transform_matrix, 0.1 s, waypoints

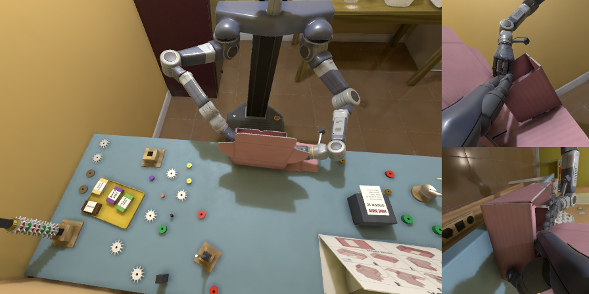R 578 -136 793, 67 3 -74, -14 99 -8, 4, tips 17 37 123, 24 57 126, 4 56 123, -12 54 122, -28 56 109. L 550 92 764, -9 -47 -88, -3 88 -47, 28, tips 49 -106 74, 27 -144 97, 4 -154 102, -18 -144 97, -40 -122 85. Base. Camera 1014 -102 1641, -48 -10 -87, -11 99 -6
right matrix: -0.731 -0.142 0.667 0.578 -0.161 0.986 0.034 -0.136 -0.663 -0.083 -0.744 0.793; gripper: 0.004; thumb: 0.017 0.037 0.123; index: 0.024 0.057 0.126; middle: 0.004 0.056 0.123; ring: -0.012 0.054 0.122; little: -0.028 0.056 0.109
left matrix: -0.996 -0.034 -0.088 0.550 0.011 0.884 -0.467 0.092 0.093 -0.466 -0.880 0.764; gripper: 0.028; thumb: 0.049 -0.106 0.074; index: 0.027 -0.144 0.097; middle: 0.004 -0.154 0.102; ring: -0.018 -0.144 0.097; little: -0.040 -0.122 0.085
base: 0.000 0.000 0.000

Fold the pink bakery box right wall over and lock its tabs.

right matrix: -0.739 -0.146 0.658 0.578 -0.193 0.981 0.002 -0.136 -0.646 -0.125 -0.753 0.776; gripper: 0.000; thumb: 0.017 0.053 0.117; index: 0.020 0.044 0.120; little: -0.027 0.056 0.109
left matrix: -0.993 -0.040 -0.111 0.549 0.017 0.884 -0.467 0.092 0.116 -0.466 -0.877 0.757; thumb: 0.051 -0.105 0.074; index: 0.027 -0.143 0.096; ring: -0.017 -0.144 0.098; little: -0.040 -0.123 0.084
